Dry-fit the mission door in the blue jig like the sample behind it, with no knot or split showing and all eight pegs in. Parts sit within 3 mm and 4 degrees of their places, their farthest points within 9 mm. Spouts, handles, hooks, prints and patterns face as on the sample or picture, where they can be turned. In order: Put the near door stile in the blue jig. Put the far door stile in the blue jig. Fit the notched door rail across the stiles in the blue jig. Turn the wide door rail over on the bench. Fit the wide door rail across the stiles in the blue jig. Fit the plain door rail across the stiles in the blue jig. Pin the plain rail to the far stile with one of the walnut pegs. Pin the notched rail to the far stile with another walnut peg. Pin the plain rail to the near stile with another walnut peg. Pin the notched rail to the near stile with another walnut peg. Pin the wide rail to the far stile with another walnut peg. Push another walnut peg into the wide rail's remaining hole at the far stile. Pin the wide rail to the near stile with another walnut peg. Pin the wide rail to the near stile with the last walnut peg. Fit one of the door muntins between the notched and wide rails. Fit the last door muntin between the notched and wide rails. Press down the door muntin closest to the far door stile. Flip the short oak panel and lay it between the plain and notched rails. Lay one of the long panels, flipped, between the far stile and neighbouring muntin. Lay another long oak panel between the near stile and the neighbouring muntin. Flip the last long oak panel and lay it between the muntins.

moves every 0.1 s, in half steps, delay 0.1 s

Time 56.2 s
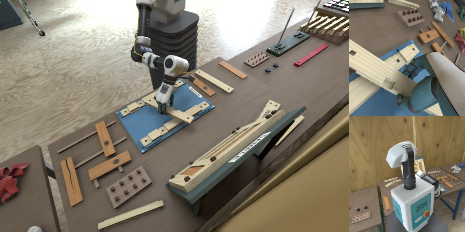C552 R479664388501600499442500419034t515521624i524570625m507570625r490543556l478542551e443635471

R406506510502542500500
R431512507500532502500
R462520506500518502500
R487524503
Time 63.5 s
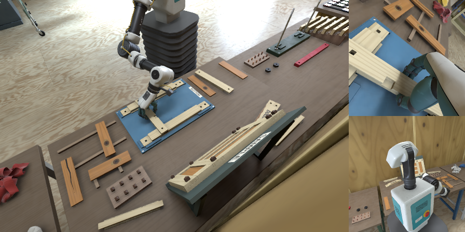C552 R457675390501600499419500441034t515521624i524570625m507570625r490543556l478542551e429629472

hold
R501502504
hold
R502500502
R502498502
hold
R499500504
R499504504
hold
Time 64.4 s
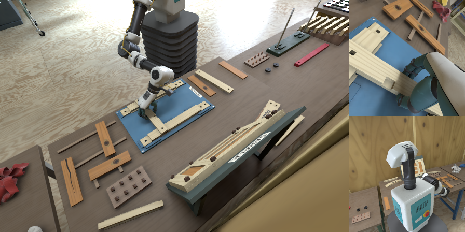C552 R457675390501600499419500441034t515521624i524570625m507570625r490543556l478542551e429630472

hold
R501502504t502521495i499489497
R502498502
hold
hold
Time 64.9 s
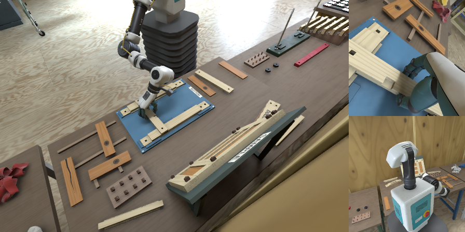C552 R457675390501600499419500441034t515521624i524570625m507570625r490543556l478542551e429630472

R501502504
R501504504
hold
hold
R501500504
R502498502
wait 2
R501502504
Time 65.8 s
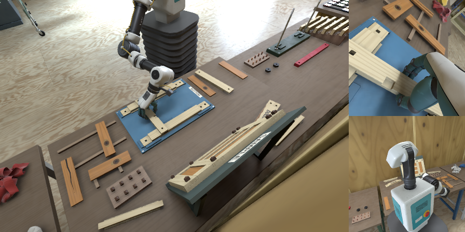C552 R457675390501600499419500441034t516521624i524570625m507570625r490543556l478542551e429630472

R499504504
hold
hold
R501502504
R502498502
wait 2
R501502504
R499504504
hold
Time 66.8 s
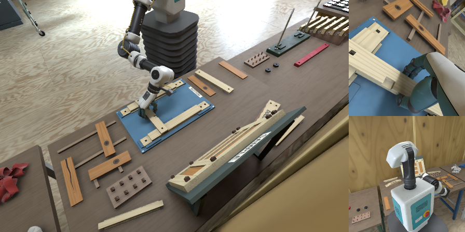C552 R457675390501600499419500441034t516521624i524570625m507570625r490543556l478542551e429630472

hold
R501494504
R502486502
R502478502
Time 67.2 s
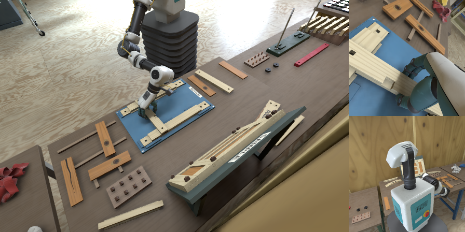C552 R457675391501600499419500441034t516521624i524570625m507570625r490543556l478542551e429629472

R502476502
R502480502
hold
Rt503521495m499491497
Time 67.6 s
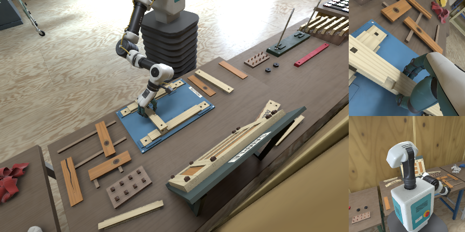C552 R457672391501600499419500441034t516521624i524570625m507570625r490543556l478542551e427627471

hold
hold
R502496500502500502500
R502496500505500503500
R502496500505500505500
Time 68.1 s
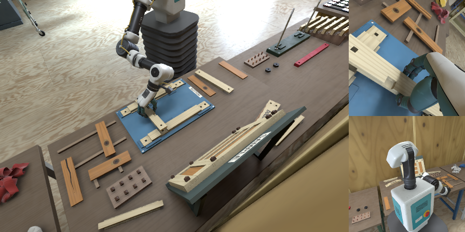C552 R457672391500600499419500441034t516521624i524570625m506570625r490543556l478542551e428628471

R502496500505502505500
R504496501505502505500
R504496501505502505500
R502496500505500505500
